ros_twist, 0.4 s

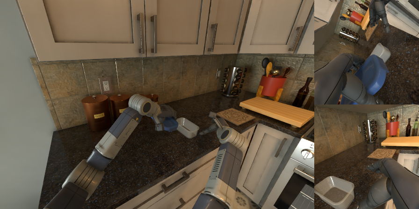R 749 -107 118, 59 49 -64, 77 -58 27, 96, tips 15 -12 123, 21 102 125, 4 106 125, -13 107 121, -28 105 102. L 691 113 147, 45 11 -89, -63 74 -23, 96, tips 21 9 124, 21 -105 124, 3 -101 126, -14 -101 121, -28 -95 107. Camera 125 22 506, 89 21 -41, 23 -97 0

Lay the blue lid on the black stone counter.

right_twist: {linear: {x: 0.000, y: 0.000, z: 0.000}, angular: {x: 0.00, y: 0.00, z: 0.00}}
right_gripper: {position: 0.096}
right_thumb: {thumb_x: 0.000, thumb_y: 0.000, thumb_z: 0.000}
right_index: {index_x: 0.000, index_y: 0.000, index_z: 0.000}
right_middle: {middle_x: 0.000, middle_y: 0.000, middle_z: 0.000}
right_ring: {ring_x: 0.000, ring_y: 0.000, ring_z: 0.000}
right_little: {little_x: 0.000, little_y: 0.000, little_z: 0.000}
left_twist: {linear: {x: 0.010, y: -0.001, z: -0.028}, angular: {x: 0.02, y: 0.10, z: 0.00}}
left_gripper: {position: 0.080}
left_thumb: {thumb_x: 0.003, thumb_y: -0.024, thumb_z: 0.001}
left_index: {index_x: 0.000, index_y: 0.013, index_z: 0.000}
left_middle: {middle_x: 0.000, middle_y: 0.011, middle_z: -0.001}
left_ring: {ring_x: 0.000, ring_y: 0.004, ring_z: 0.002}
left_little: {little_x: 0.000, little_y: 0.000, little_z: 0.000}
